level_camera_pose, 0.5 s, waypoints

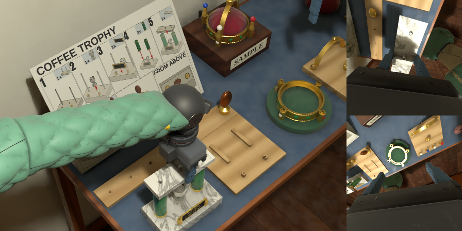R 386 839 997, 0 100 0, 90 0 44, 110. L 18 988 648, 0 100 0, 63 0 -78, 54. Camera 1935, 0 78 63, 100 0 0
R596710499500600500590500544110 L505747412500600500563500422054

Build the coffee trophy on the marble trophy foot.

R597710499500600500590500544110 L505749412499600500563501422044
